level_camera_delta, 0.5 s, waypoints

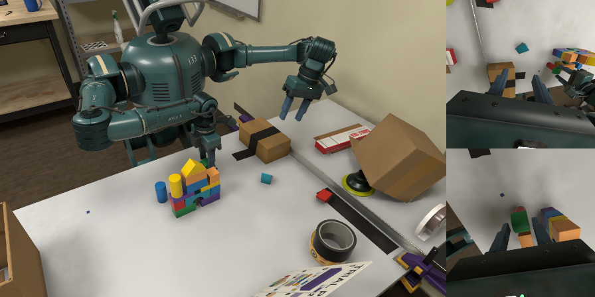R -52 649 747, 1 100 0, 52 0 -86, 46. L 210 507 791, -27 96 -9, -90 -29 -32, 50. Base. Camera 744, 0 63 78, 100 0 0

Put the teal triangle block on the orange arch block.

R478391474507524498500 L450579450520560475500 B500500500
